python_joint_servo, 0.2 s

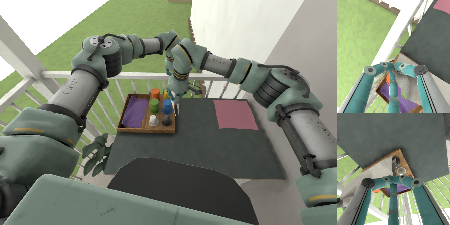R joints 86 5 -84 82 -132 106 93, 519 70 264, 7 11 -99, -64 77 4, 0, tips 0 -8 144, 5 2 143, -8 4 144. L joints 94 13 -106 54 -115 70 -83, 739 110 261, 44 -3 -90, -31 -94 -12, 3, tips 0 12 145, 7 -4 145, -7 -4 145. Torso joints 457. Base. Head 12 52. Camera 98 16 707, 61 12 -79, 20 -98 0
right.servo_j([1.494, 0.090, -1.464, 1.435, -2.295, 1.856, 1.625])
right.gripper.move(0.000)
right.move_thumb(0.000, -0.008, 0.144)
right.move_index(0.005, 0.002, 0.143)
right.move_middle(-0.008, 0.004, 0.144)
left.servo_j([1.634, 0.222, -1.851, 0.945, -2.009, 1.219, -1.446])
left.gripper.move(0.003)
left.move_thumb(0.000, 0.012, 0.145)
left.move_index(0.007, -0.004, 0.145)
left.move_middle(-0.007, -0.004, 0.145)
torso.move(0.457)
base.move(0.000, 0.000, 0.000)
head.move(0.201, 0.901)

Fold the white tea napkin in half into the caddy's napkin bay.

right.servo_j([1.497, 0.062, -1.467, 1.383, -2.293, 1.842, 1.599])
right.move_thumb(0.000, 0.000, 0.140)
right.move_index(-0.004, -0.003, 0.137)
right.move_middle(0.004, -0.002, 0.137)
left.servo_j([1.626, 0.226, -1.843, 0.908, -1.996, 1.207, -1.481])
left.gripper.move(0.000)
left.move_thumb(0.000, 0.010, 0.144)
left.move_index(0.003, -0.002, 0.142)
left.move_middle(-0.003, -0.002, 0.142)
head.move(0.203, 0.901)
